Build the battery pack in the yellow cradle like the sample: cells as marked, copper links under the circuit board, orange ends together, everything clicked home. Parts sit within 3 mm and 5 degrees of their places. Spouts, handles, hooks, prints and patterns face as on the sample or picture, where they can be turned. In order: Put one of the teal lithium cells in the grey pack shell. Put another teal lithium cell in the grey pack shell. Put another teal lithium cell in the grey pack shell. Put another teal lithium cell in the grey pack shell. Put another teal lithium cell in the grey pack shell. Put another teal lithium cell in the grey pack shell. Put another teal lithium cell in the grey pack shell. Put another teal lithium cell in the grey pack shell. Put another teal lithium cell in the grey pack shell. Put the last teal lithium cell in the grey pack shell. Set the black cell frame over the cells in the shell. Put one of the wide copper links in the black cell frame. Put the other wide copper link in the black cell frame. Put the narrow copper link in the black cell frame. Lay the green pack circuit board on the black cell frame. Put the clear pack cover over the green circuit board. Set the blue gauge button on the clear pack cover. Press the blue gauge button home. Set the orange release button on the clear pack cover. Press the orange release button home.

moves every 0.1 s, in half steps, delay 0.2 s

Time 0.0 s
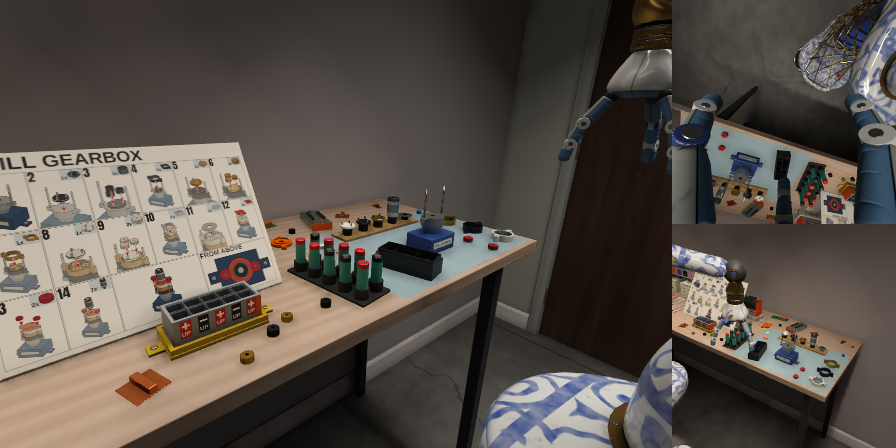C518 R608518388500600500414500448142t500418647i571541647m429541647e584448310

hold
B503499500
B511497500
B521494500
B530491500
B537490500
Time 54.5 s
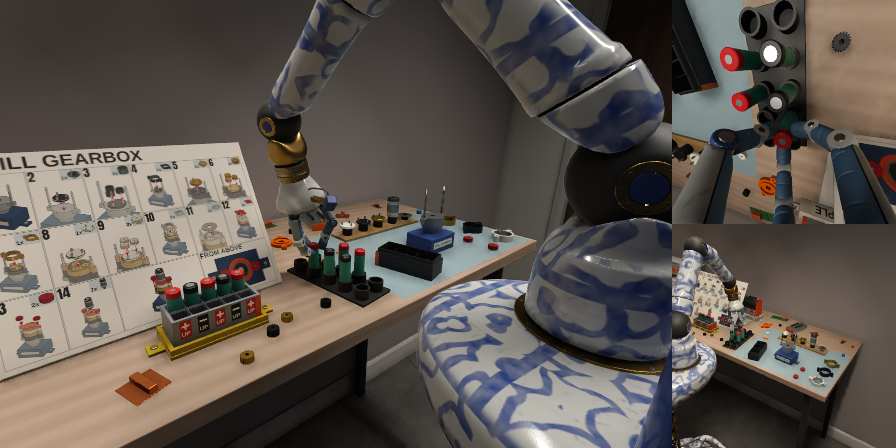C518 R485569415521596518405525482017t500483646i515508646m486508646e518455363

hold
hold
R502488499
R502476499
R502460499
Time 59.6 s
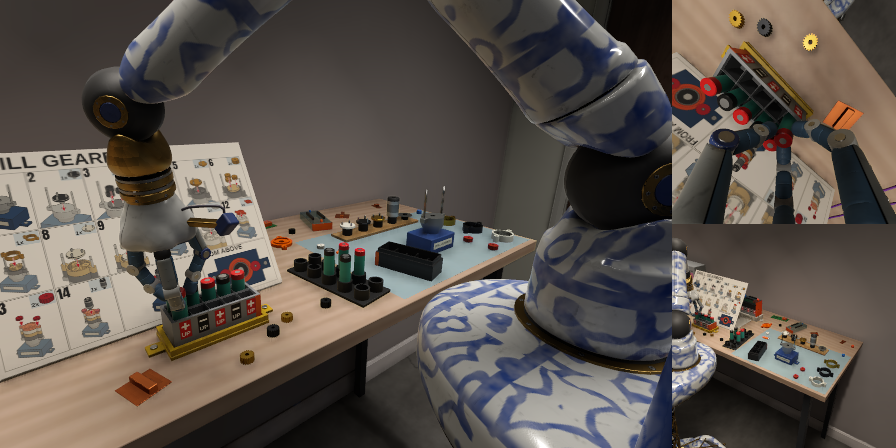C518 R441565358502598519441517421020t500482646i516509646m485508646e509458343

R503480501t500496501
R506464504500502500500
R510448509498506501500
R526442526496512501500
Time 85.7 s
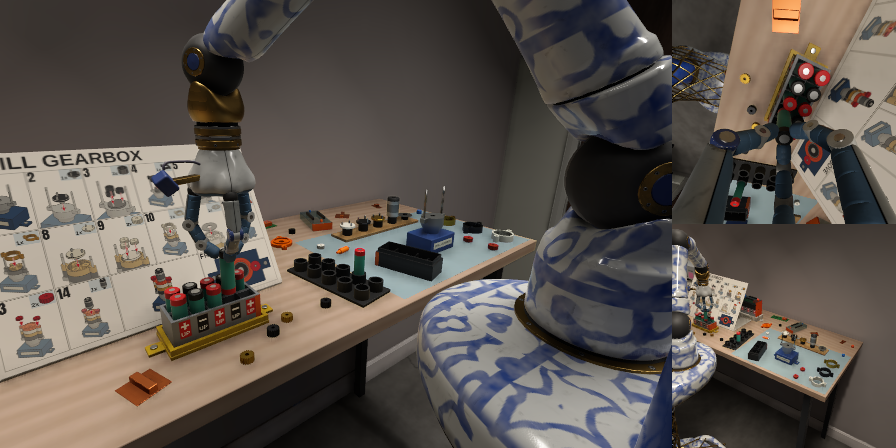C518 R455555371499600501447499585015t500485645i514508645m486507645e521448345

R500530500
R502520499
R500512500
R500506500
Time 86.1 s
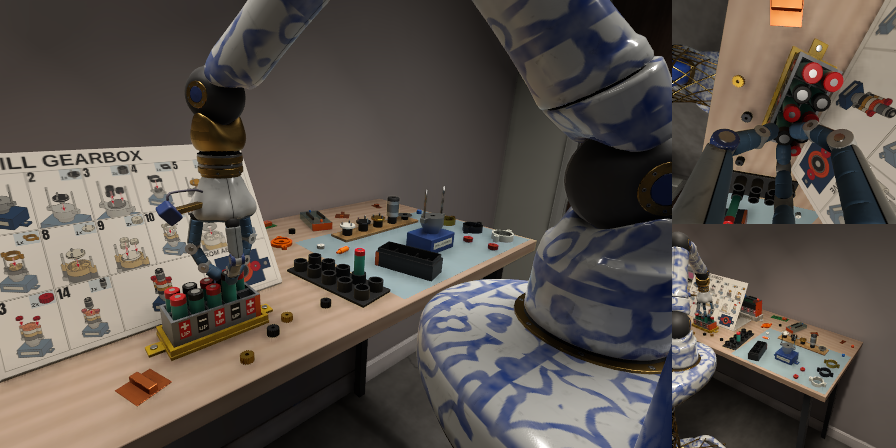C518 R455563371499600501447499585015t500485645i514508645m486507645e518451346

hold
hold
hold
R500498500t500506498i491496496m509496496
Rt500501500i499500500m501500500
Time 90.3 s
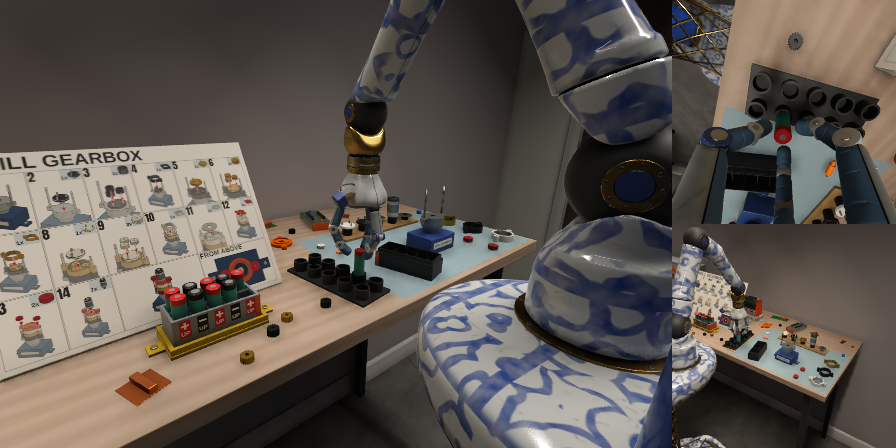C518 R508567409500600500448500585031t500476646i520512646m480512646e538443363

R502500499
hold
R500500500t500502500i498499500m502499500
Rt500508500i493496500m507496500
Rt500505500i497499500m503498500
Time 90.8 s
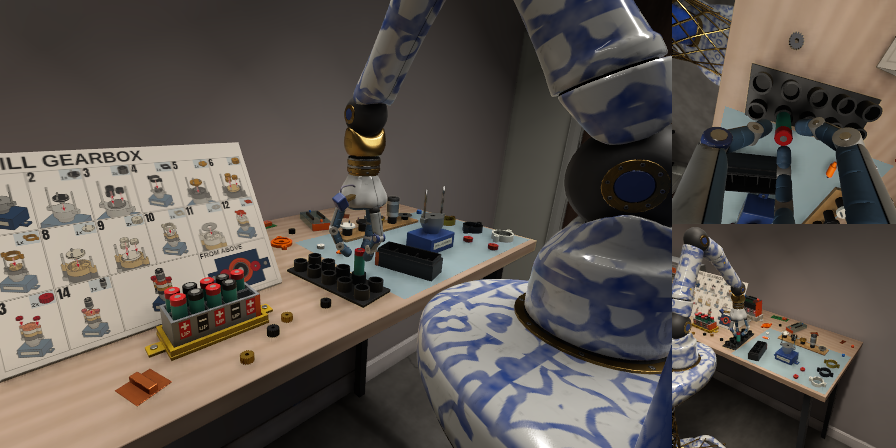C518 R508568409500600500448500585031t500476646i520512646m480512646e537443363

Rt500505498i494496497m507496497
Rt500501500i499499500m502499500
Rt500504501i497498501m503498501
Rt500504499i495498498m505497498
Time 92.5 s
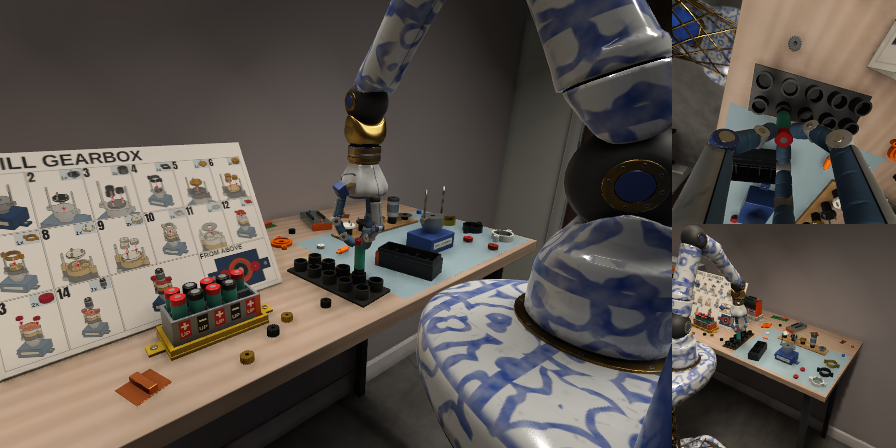C518 R508561409500600500448500585015t500484645i514508645m487507645e540441361

R442440456
R423446442499502498500
R409452433
R403458429500502500500e474504474
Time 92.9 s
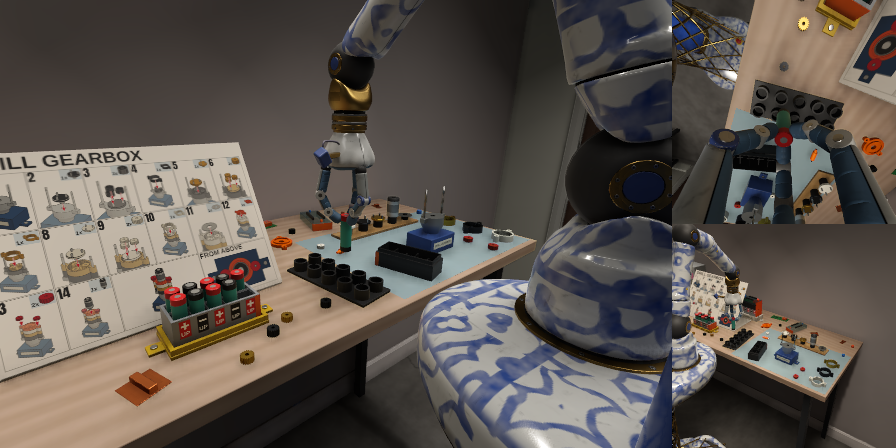C518 R498548402500600500448500585015t500484645i514508645m487507645e545438354

R400466428
R401478429
R408492435498502501500
R421508441
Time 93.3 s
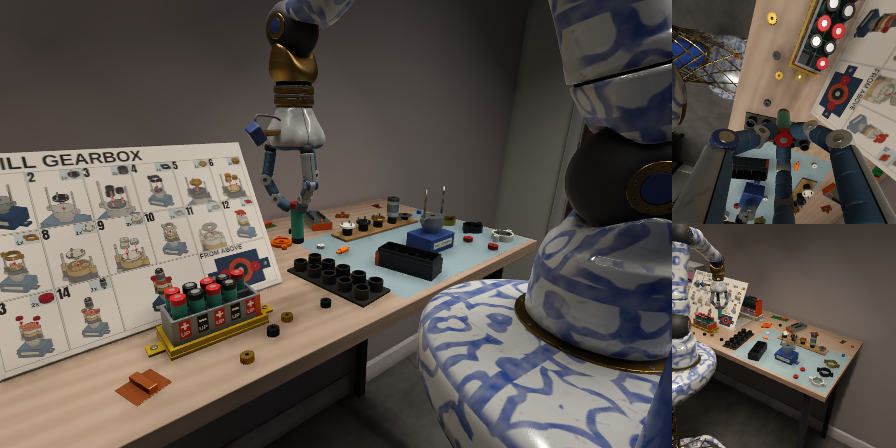C518 R477539387501600501449500586015t500484645i514508645m487507645e540439348

R443526458
R464536473
R482534488
R495524498
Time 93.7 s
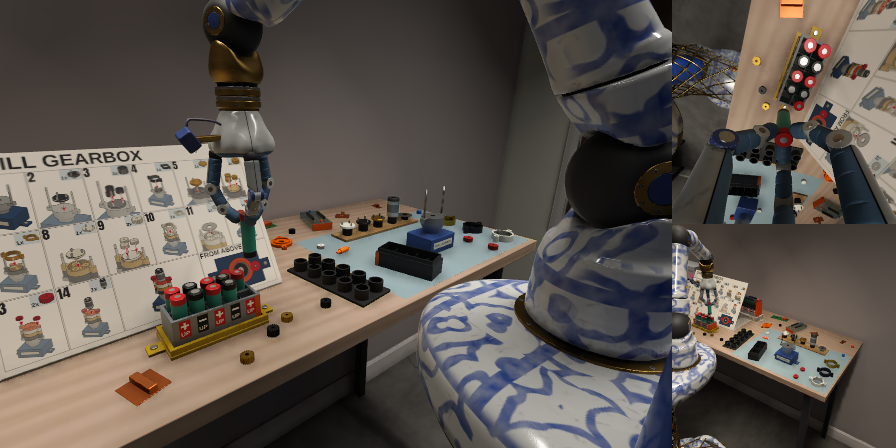C518 R461543376501600500450501586015t500484645i514508645m487507645e529443347

R500512500
hold
hold
hold
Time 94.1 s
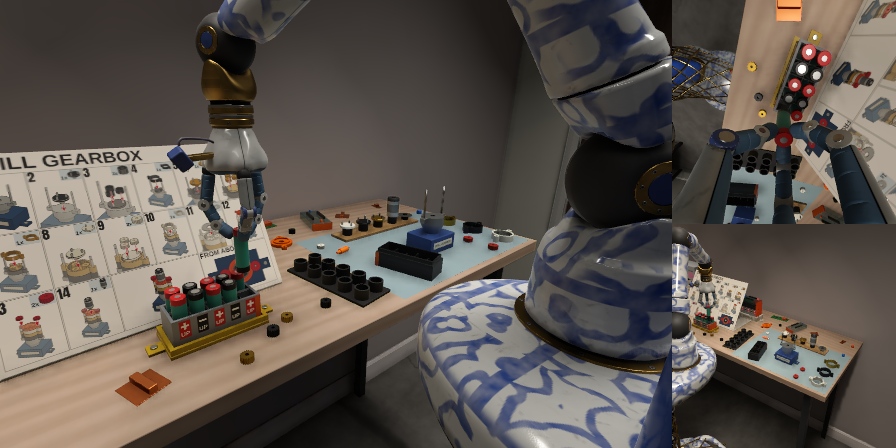C518 R460547375501600500450500586015t500484645i514508645m487507645e526445347

R503506501501500502500
R503516501
R502530499i483490489m516492490
R500542500
R500550500
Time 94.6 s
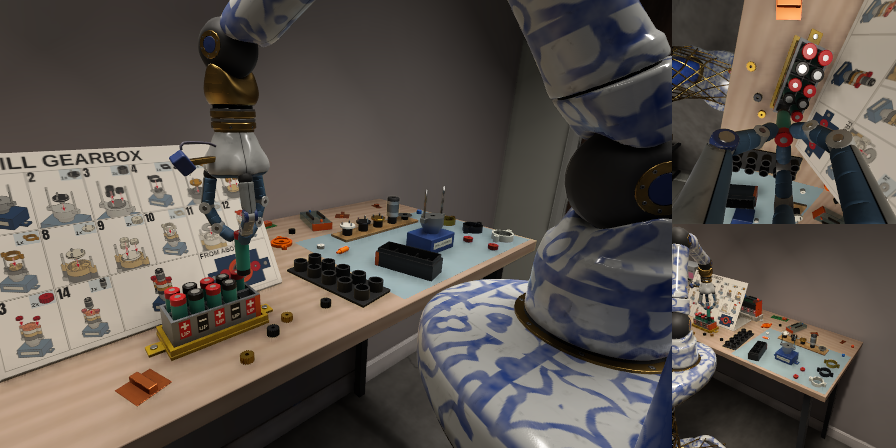C518 R460549375500600500450500586015t500484645i514508645m487507645e526445347

R500548500
R500542500
R500532500
R500520500
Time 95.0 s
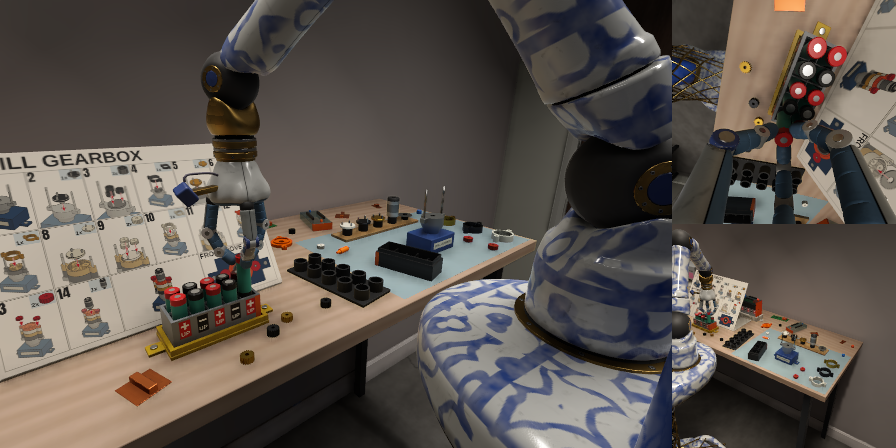C518 R460559375500600500450500587015t500484645i514508645m487507645e521448348

R500512500
hold
hold
hold
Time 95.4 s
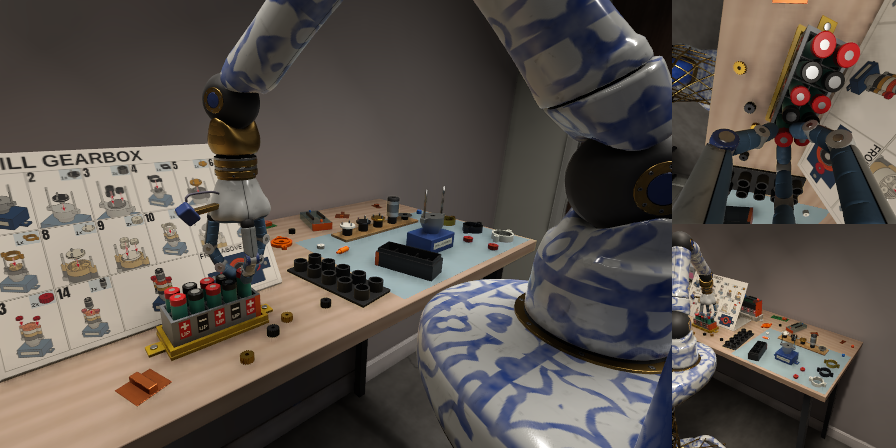C518 R460564375500600500450500587015t500484645i514508645m487507645e519450349

Rt500507497i491495495m508496496
R500498500t500500499i499500500m501500500
Rt500499500i501500500m499500500
Rt500498500i501500500m499501500
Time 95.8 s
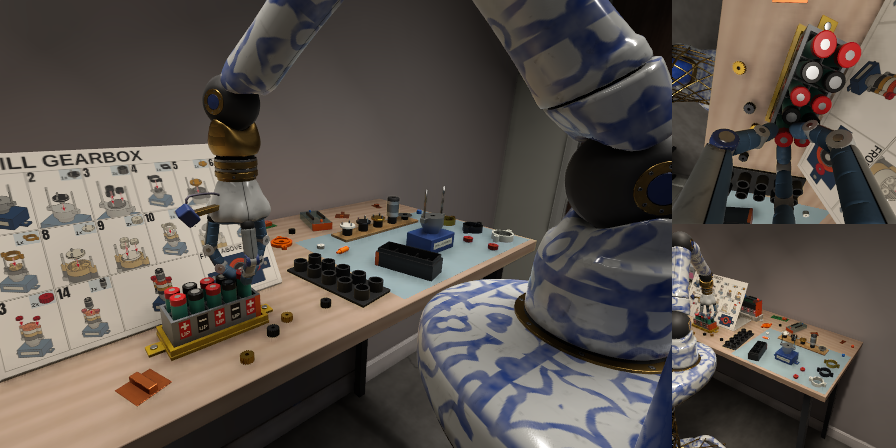C518 R460565375500600500450500587015t500484645i514508645m487508645e519450349

Rt500498500i501501500m499501500
Rt500498500i502501500m498501500
Rt500499500i501501500m499501500
R500492500t500494500i506503500m494503500
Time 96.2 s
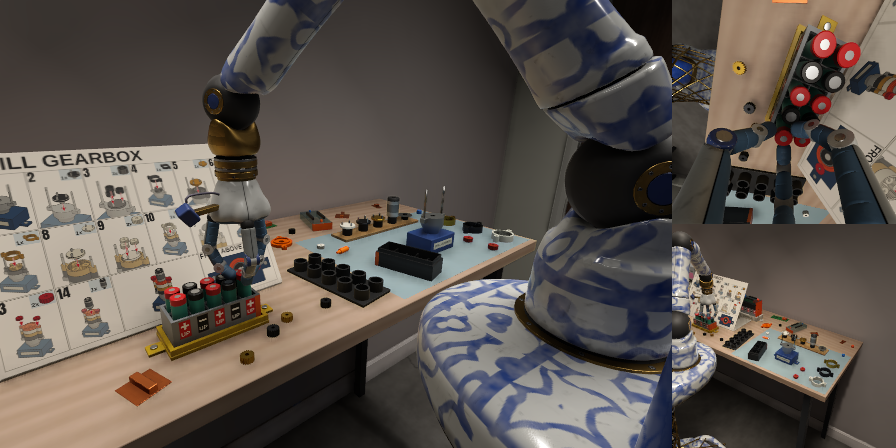C518 R460564375500600500450500587020t500481646i515509646m485509646e519450349

R500482500t500488501i511506501m489506501
R506470504t500483501i515509501m485509501
R514458509500498500500t500482501i517510501m483510501
R534456521500494500500t500482500i517510500m483510500
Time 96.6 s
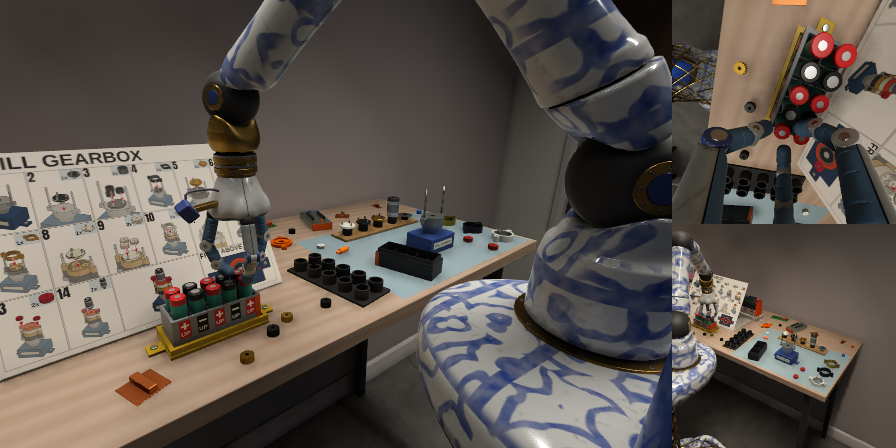C518 R460563375500600500450500587032t500475646i521512646m480512646e520449349

R558462537500492500500t500484500i515509500m485509500
R579474553500490500500
R594486564500488500500
R602494567499486498500
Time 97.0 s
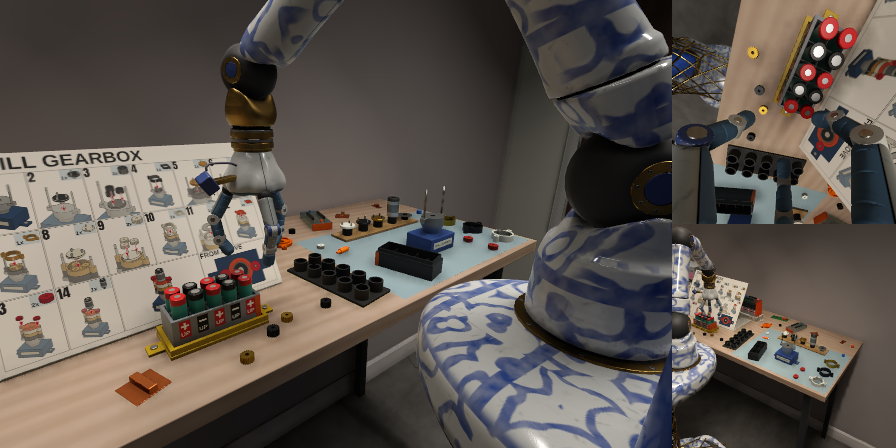C518 R467554379499600500447499585077t500453647i540523647m460523647e528444349

R604500568499484498500
R607504565499484498500
R607504563501484497500
R609506562501482497500
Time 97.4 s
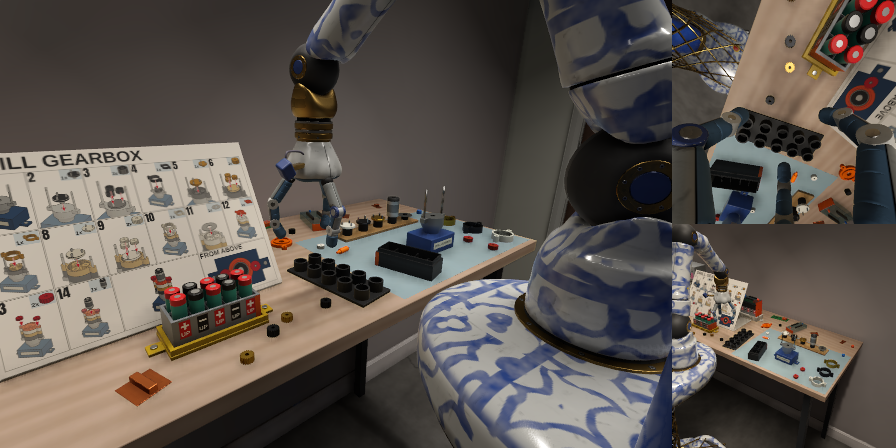C518 R489552393499600500438499578088t500448647i545526647m455526647e540439353

R608510561499482498500
R607512563499484498500
R607514563501484497500
R602520561502486499500
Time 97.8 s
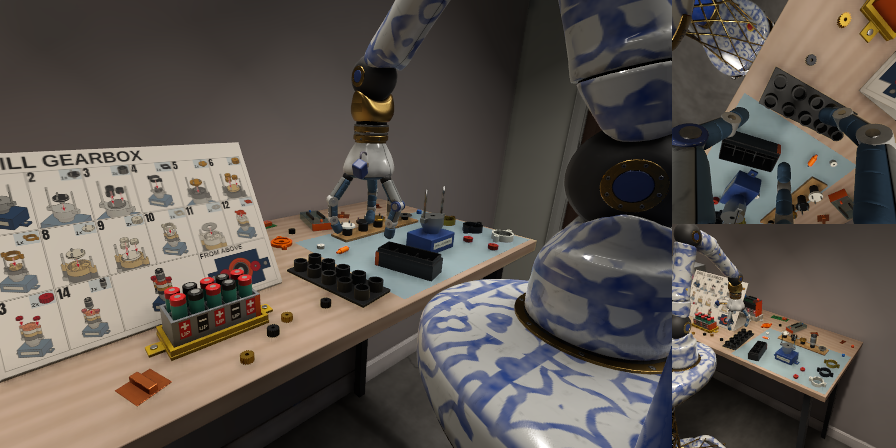C518 R513554407499600499428500570088t500448647i545526647m455526647e549437356

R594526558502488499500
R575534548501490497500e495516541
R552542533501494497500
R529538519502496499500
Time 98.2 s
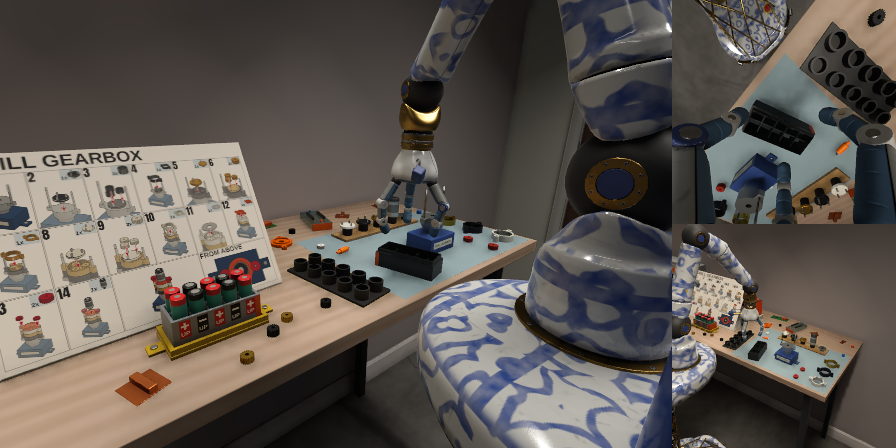C518 R535558419499600499421499562088t500448647i545526647m455526647e553438363

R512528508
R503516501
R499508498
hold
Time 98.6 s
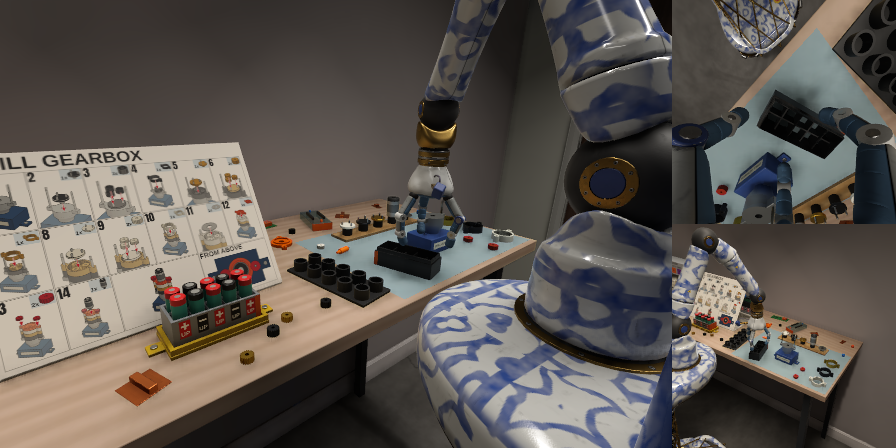C518 R543566424499600500419499559088t500448647i545526647m455526647e551442370

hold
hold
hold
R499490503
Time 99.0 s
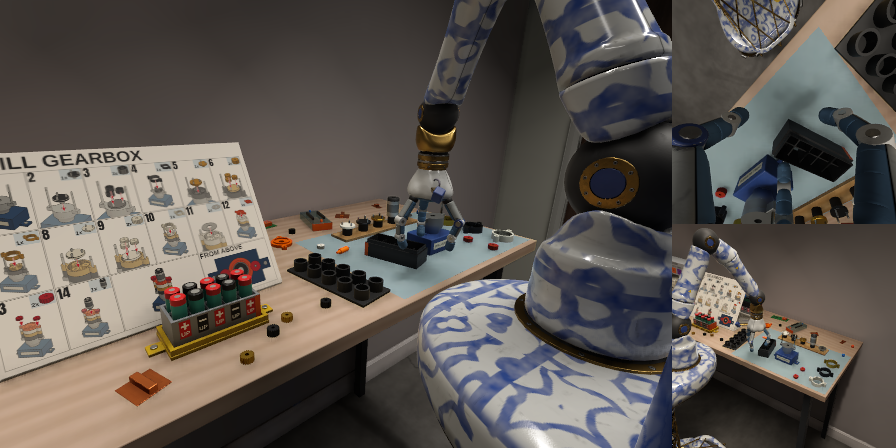C518 R543567424500600500419500559088t500448647i545526647m455526647e551442371

R497480503
R489480511
R478486521
R463496532
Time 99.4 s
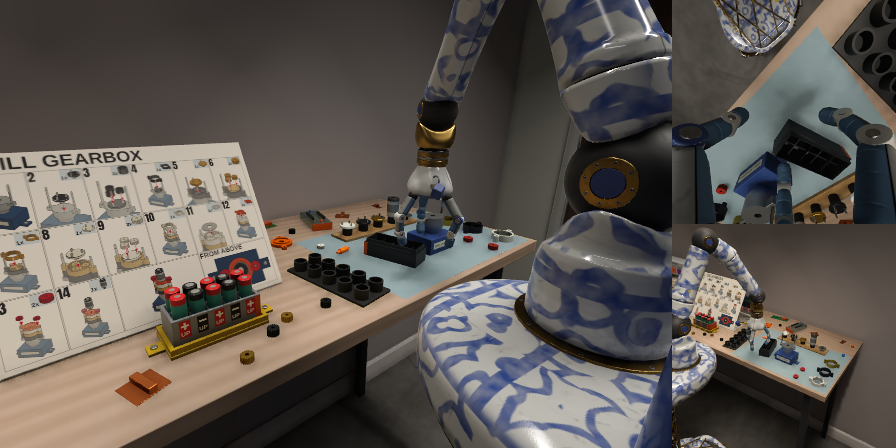C518 R543565425500600500419499559088t500448647i545526647m455526647e552441370

R456502537
R471502541
R494500543500500500500
R514506540
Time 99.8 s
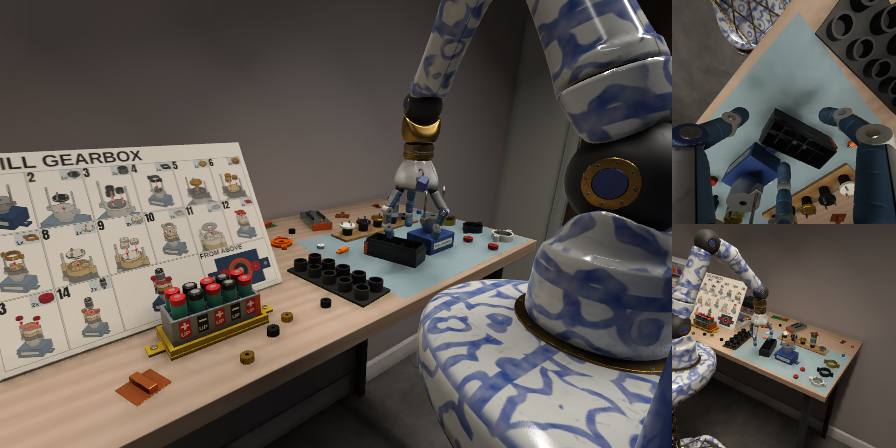C518 R536563431500600500419500559088t500448647i545526647m455526647e548444373

R520512535
R515516522
R507516508
R503510501
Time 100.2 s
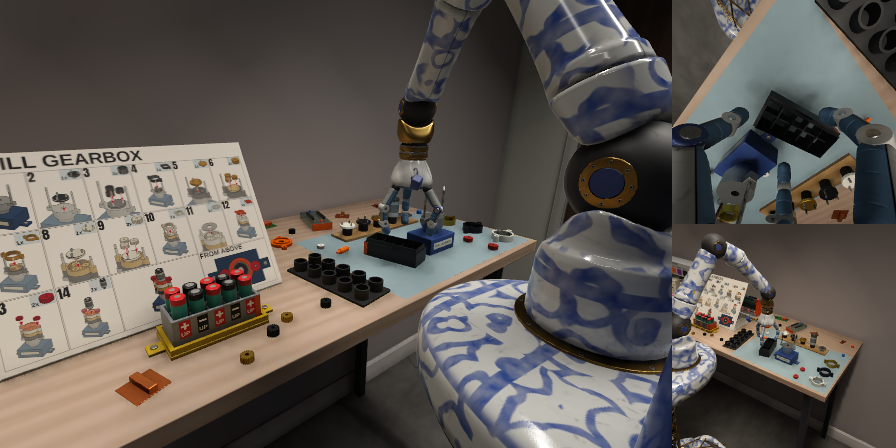C518 R537565440500600499419500559088t500448647i545526647m455526647e547448379

hold
hold
hold
R499508498
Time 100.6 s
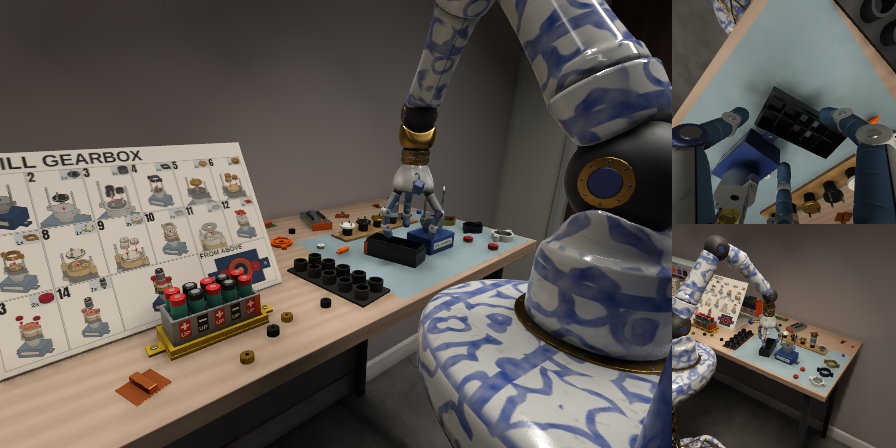C518 R538567441500600500419500559088t500448647i545526647m455526647e547449381

R499518498
R497530499
R497540499
R499542498
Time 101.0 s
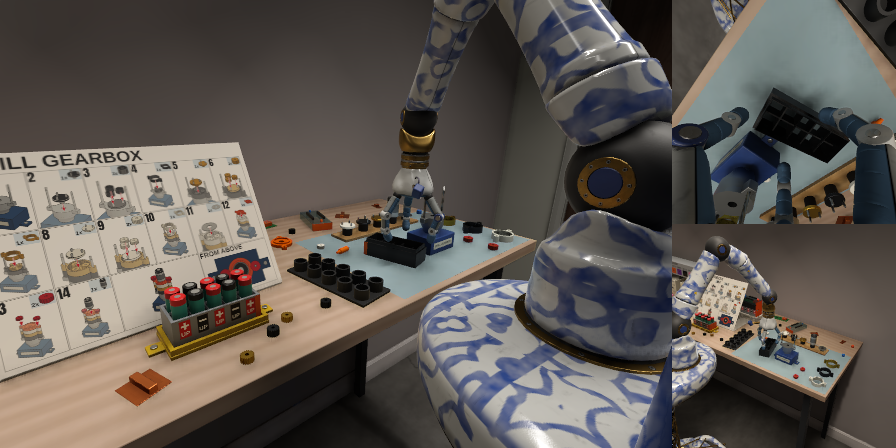C518 R538570440500600500419500559088t500448647i545526647m455526647e546449382

R500536500
R501524502
R500514500
R500506500
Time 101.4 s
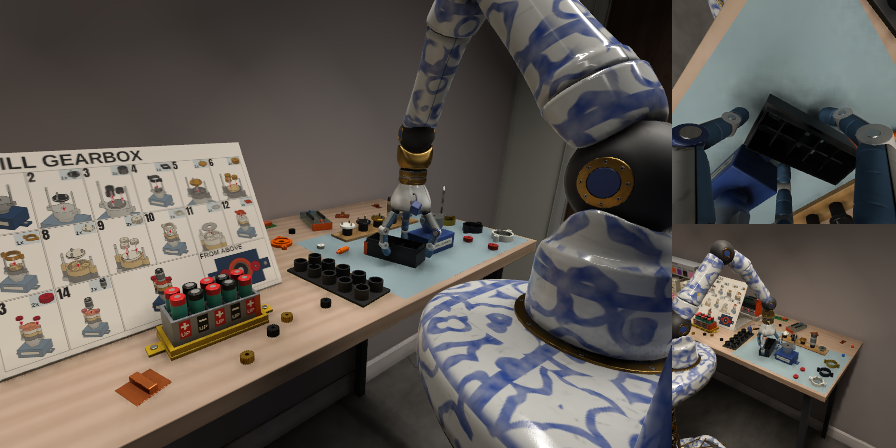C518 R538578440500600500419500559088t500448647i545526647m455526647e545453386

hold
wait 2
Rt500506500i496497500m505497500
Rt500511500i491494500m509494500
Rt500512500i490494500m510494500
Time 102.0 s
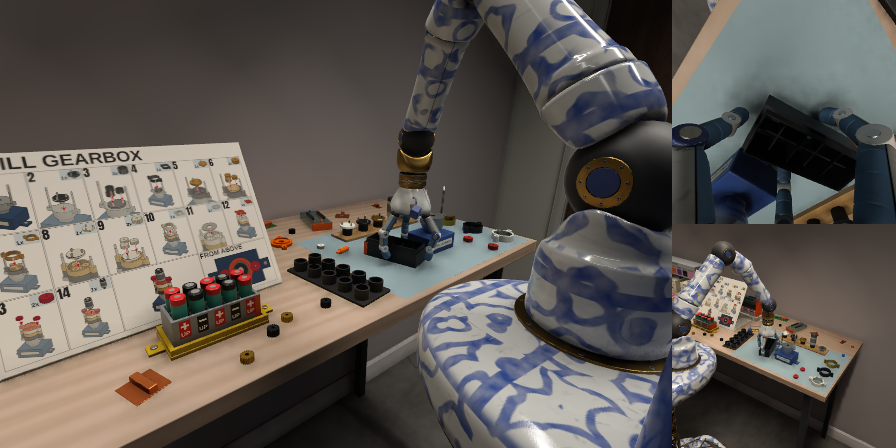C518 R538580440500600500419500559088t500448647i545526647m455526647e545454388

Rt500512500i490494500m510494500
Rt500512500i489494500m511494500
Rt500507499i490495498m509495498
Rt500522492i471483488m528484488
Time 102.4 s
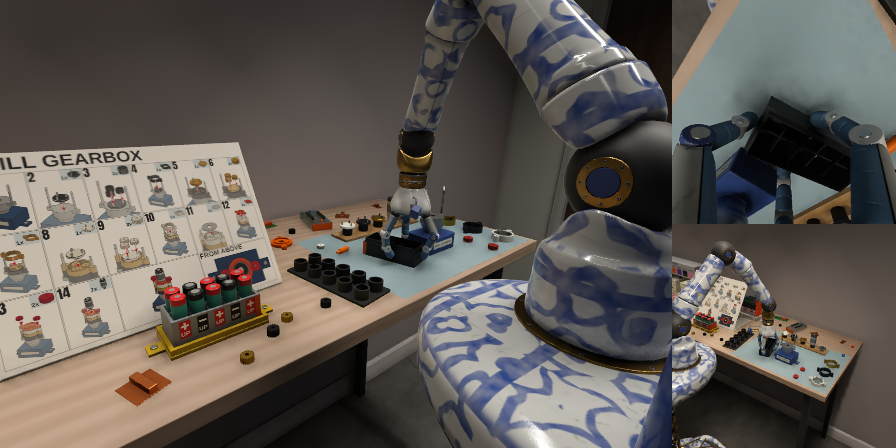C518 R538579440500600500419500559067t500459647i536521647m464521647e545454388

Rt500535483i456474472m544474472
Rt500539480i453473467m547473467
Rt500537481i453474468m546474468
Rt500536482m546474469
hold
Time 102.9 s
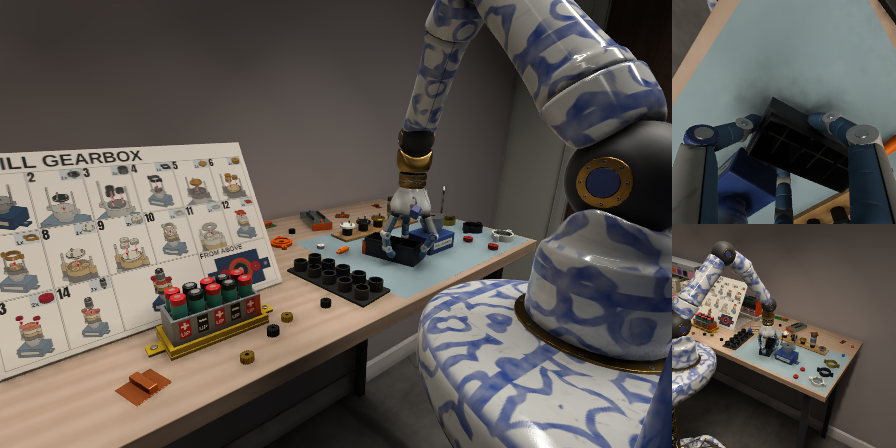C518 R538580440500600500419500559060t500464646i534519646m466519646e545454388

hold
R500490500
R499476498
R499460496
R495452493500504500500
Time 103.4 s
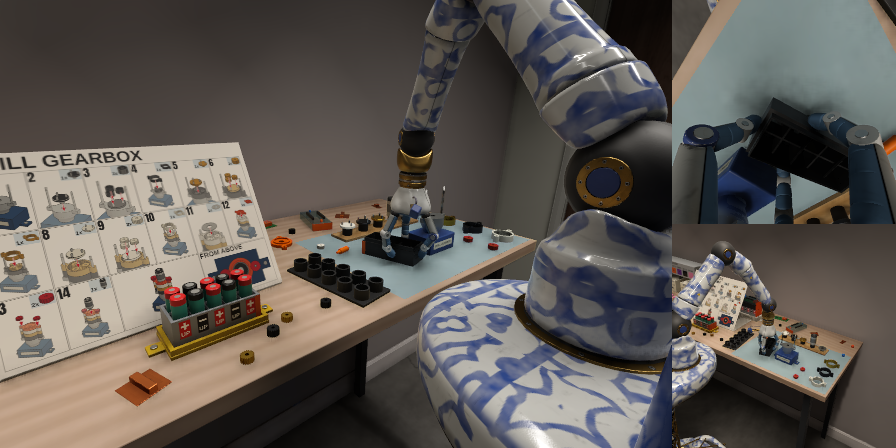C518 R538579440500600500419500559060t500464645i534520646m466519646e545454387

R479448478500512500500
R456448459500520500500
R433452438500532500500
R419456426498540501500t500535483m547475469
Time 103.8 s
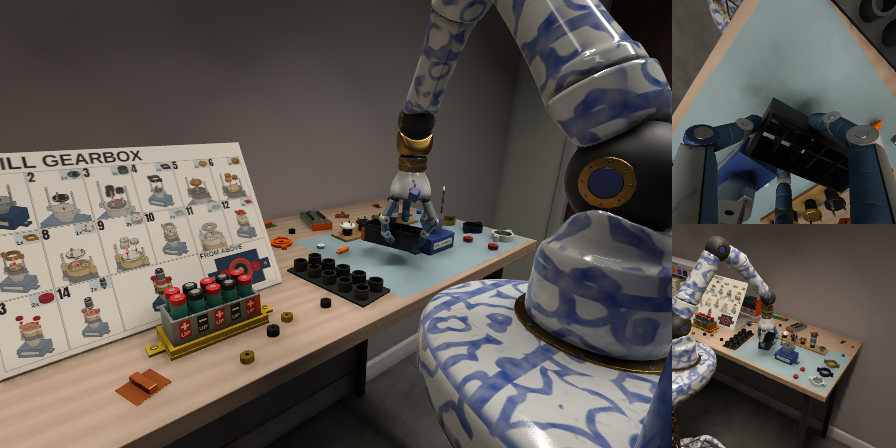C518 R535569438500600500422500562060t500464645i534520646m466519646e546449380

R412462419498548501500e475478430
R410466415498552501500
R410468413498556501500
R410468413498560501500
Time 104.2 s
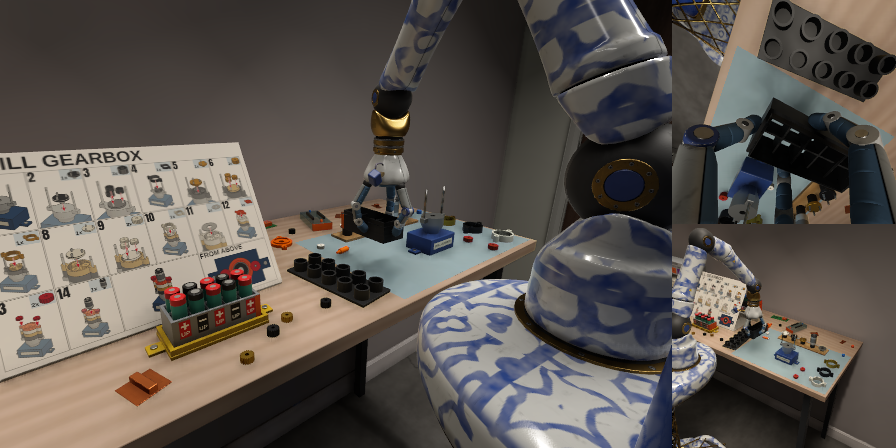C518 R518559423500600501443499582060t500464645i534520646m466520646e541443365

R412466414498562501500
R412466414498564501500
R410470415498566501500
R406476419498564501500
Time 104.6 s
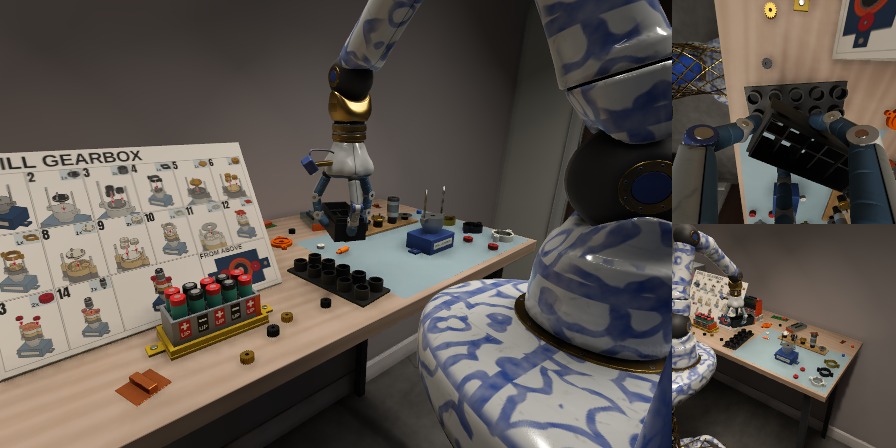C518 R498552405500600500483500599060t500464645i534520646m467520646e538440353

R401484423500562500500
R395492425500560500500e446524461
R394500428498556501500e440532461
R393506430499554503500i452475468
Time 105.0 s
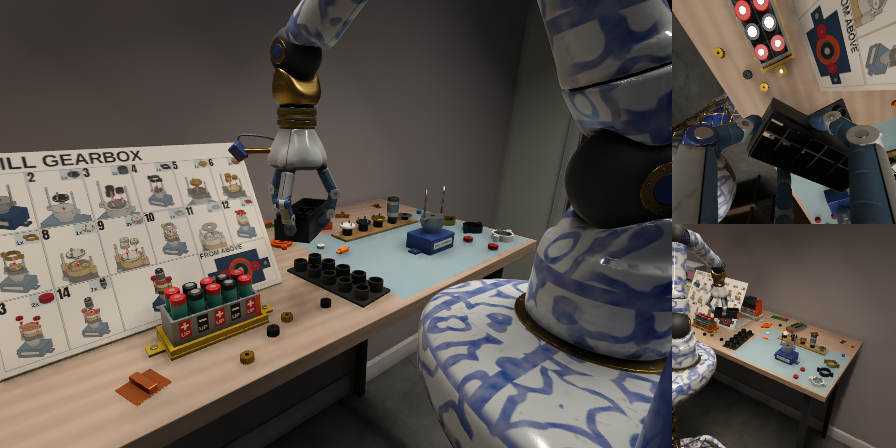C518 R477547387500600500531500595060t500464645i534520646m467520646e532441344

R399516435499546503500
R407524440501538502500
R429534455501530502500
R451540470499520503500
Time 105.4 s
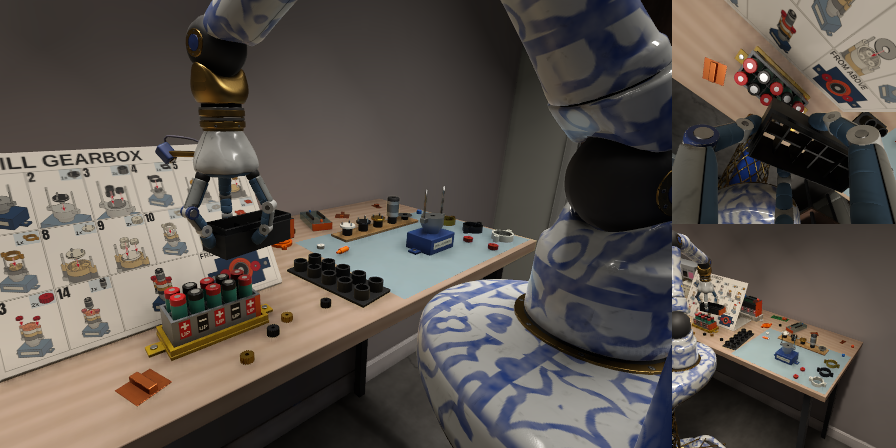C518 R454548372500600500565500576060t500465645i534520646m466520646e518449337

R473534487499512503500
R490524497m548475468
R500512500
R503504501500500500500
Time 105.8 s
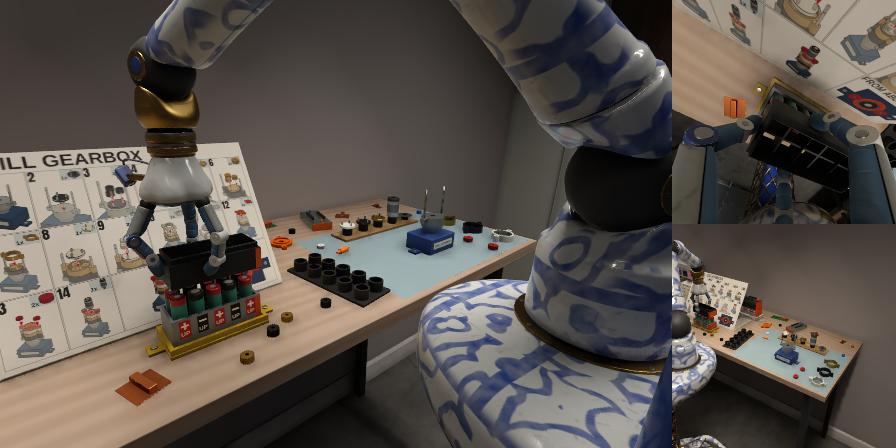C518 R442556365500600500577500564060t500465645i534520646m466520646e509458333

hold
hold
R497502499502500499500
R496508495503500497500
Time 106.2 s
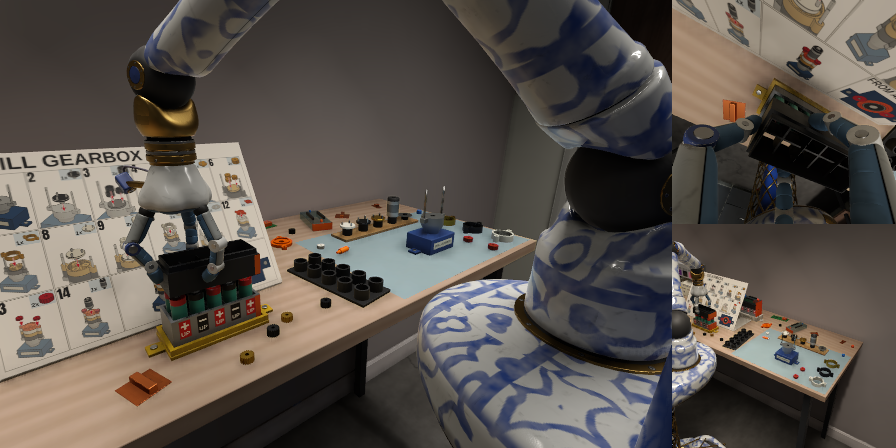C518 R442558364500600500577500564060t500465645i534520646m466520646e508458333

R496520495
R499528498
R500530500
R502526499
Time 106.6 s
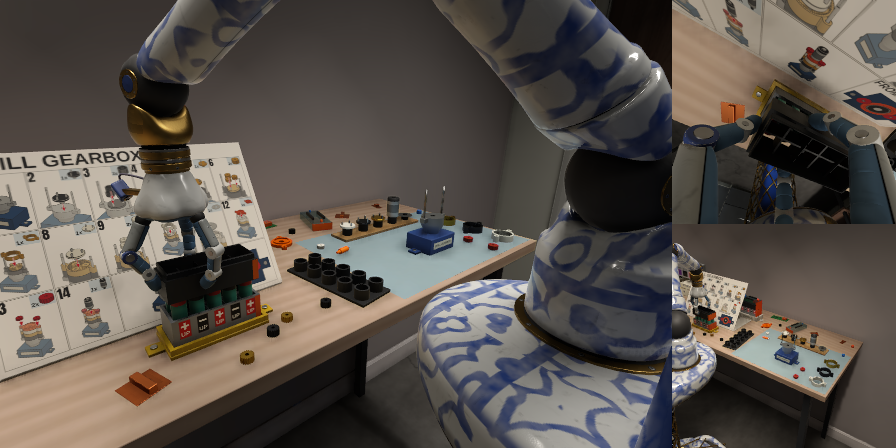C518 R441561364502600501577498564060t500465645i534520646m466520646e507460333

R500518500t500534484i452475468m548476468
R500512500
hold
hold
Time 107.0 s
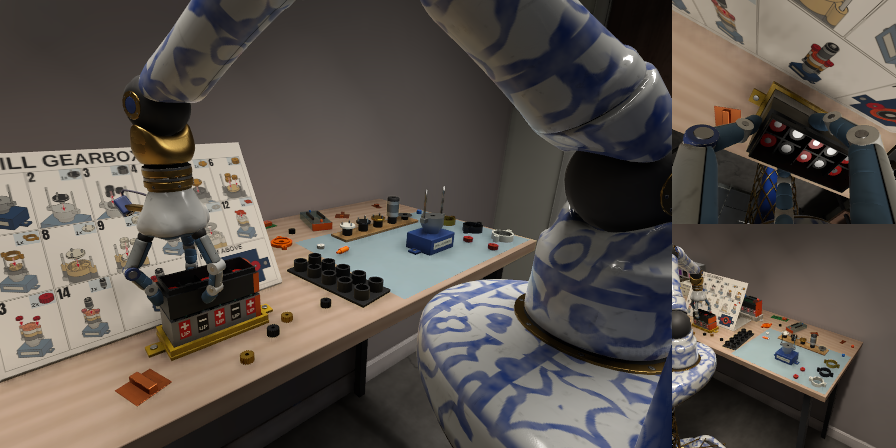C518 R441566364502600501577498564060t500465645i534520646m466520646e505462333

hold
R500502500
R500506500
R500510500
R500514500
R500520500
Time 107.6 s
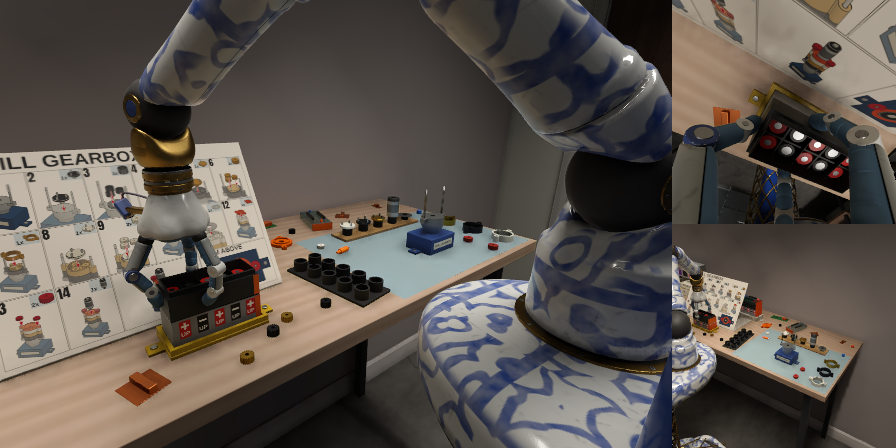C518 R442567364501600502577498564060t500465645i534520646m466520646e504463333

R500524500
R500526500t500535483i454473470m546473470
R501530502
R501532502
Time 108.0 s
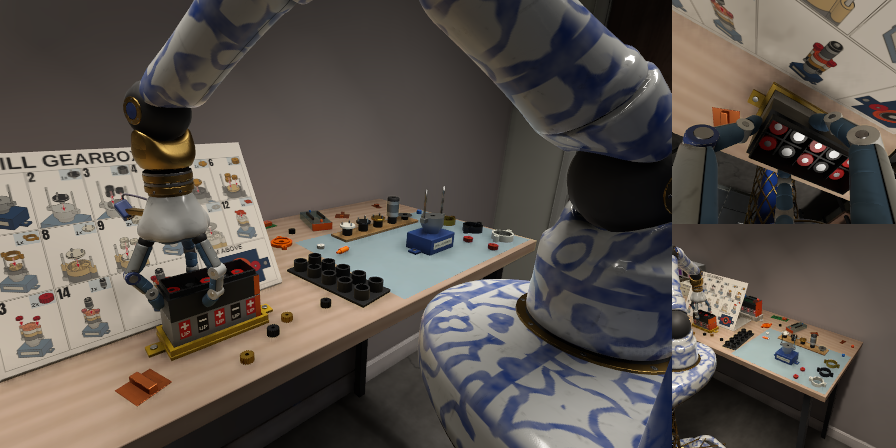C518 R442567364501600502577498564059t500465645i533521646m466520645e504463333

R500534500
hold
hold
hold
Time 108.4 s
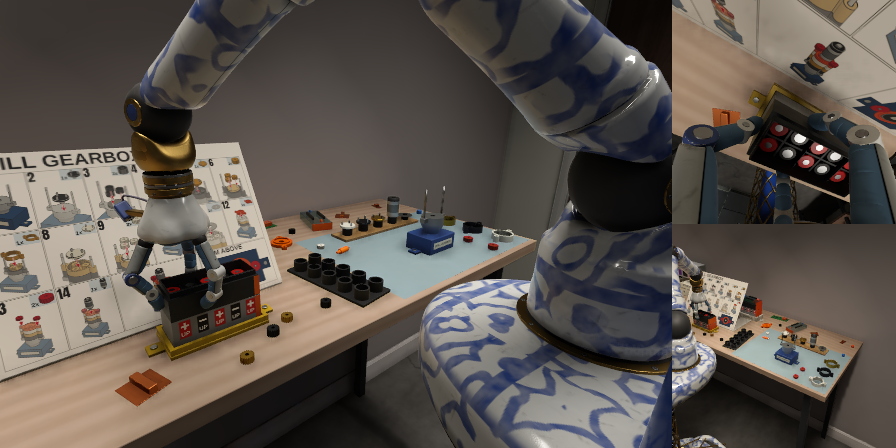C518 R441568364501600502577498564057t500467644i533519645m466518645e504463333

R503522501
R503512503
R503506503
R503502501
hold
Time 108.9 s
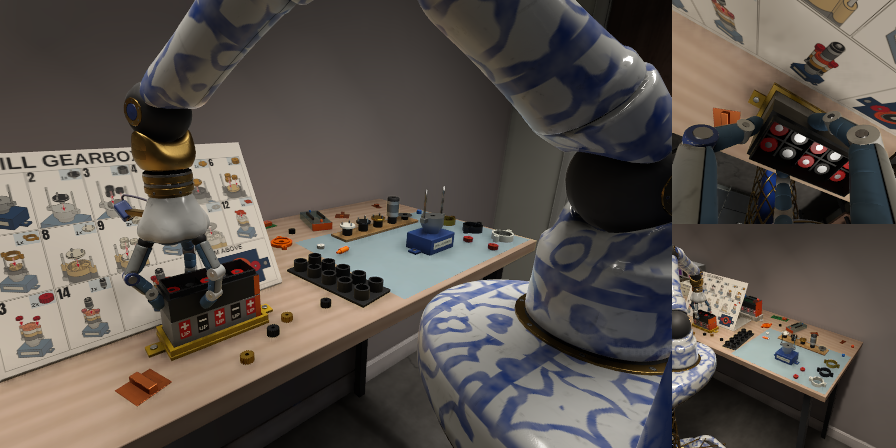C518 R441568364501600501577498564058t500466644i533519645m466518645e504463333

R501502502
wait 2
Rt500530488i460477480m541478480
Rt500511500i475486493m525487493
Rt500486507i503502506m497503506
Rt500460504i530518503m471519503
Rt500457500i536522499m464523499
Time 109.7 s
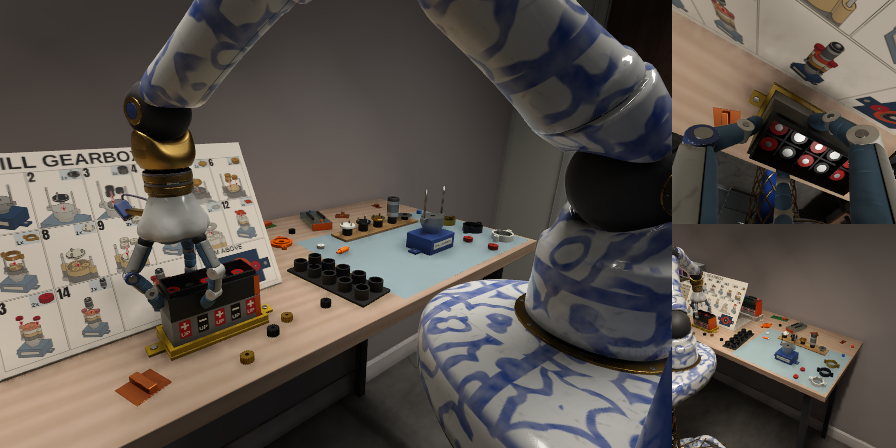C518 R441567364501600501577498564059t500466645i534519646m466518646e504463333

hold
Rt500487497
Ri505503498
Rt500497499
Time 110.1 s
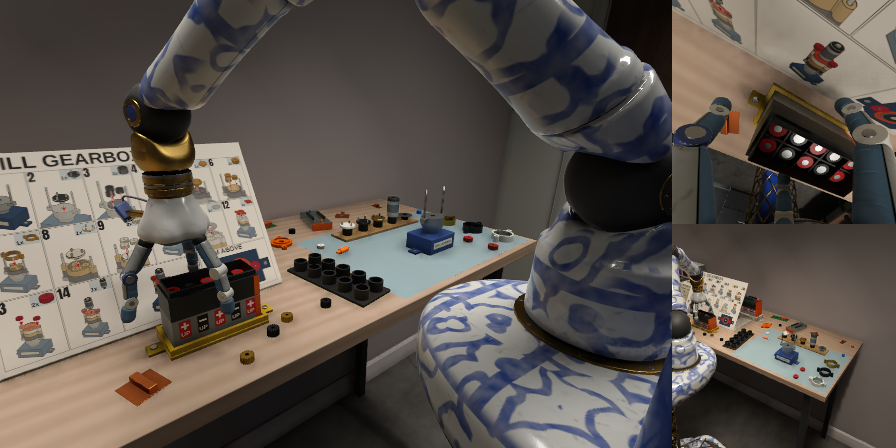C518 R441568364502600501577498564137t500423648i566538649m434538649e504463333

Rt500497499
R503494501t500510500i496498500m505497500
R503484501t500513500i491495500m510495500
R500470500i491495499m509495499
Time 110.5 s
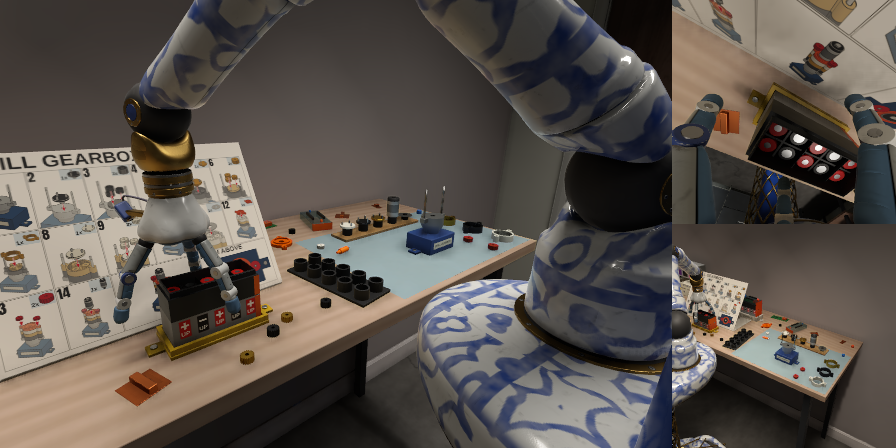C518 R441568364502600501577498564142t500418647i570541647m429541647e504463333

R500456500t500507499i492495499m508495499
R503446497t500506499i491495499m509495499
R506444493500498500500t500505500i490494500m510494500
R503452481500496500500t500505500i489494500m511494500
